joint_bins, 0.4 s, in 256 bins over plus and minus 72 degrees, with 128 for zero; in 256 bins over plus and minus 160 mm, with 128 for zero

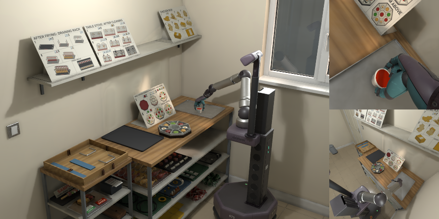R joints 61 46 48 91 -8 29 -46, 589 -174 35, 0 0 -100, 93 37 0, 33, tips 15 13 125, 15 78 125, 6 43 73, -10 40 65, -21 39 59. Torso joints 609. Base. Camera -1119 2803 1406, 53 -76 -37, -82 -57 0

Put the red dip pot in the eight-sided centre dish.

128 126 129 127 129 130 129 45 128 131 128 128 125 128 128 128 126 128 128 126 128 129 126 128 128 128 128
